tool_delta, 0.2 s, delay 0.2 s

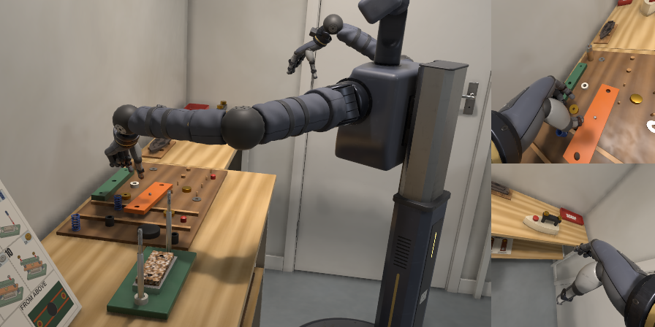R 239 342 2043, 0 100 0, -77 0 63, 96, tips 15 -12 123, 21 106 124, 4 106 125, -13 107 122, -28 104 102. L -275 521 1357, 23 95 20, 65 0 -76, 26, tips 15 -18 125, 15 -75 126, 7 -44 74, -10 -40 66, -22 -39 60. Base. Camera 621, 2 33 94, 100 -6 0

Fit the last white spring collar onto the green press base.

R500500500 L526427545492500523500t500500500i500500500m500500500r500500500l500500500 B500500500
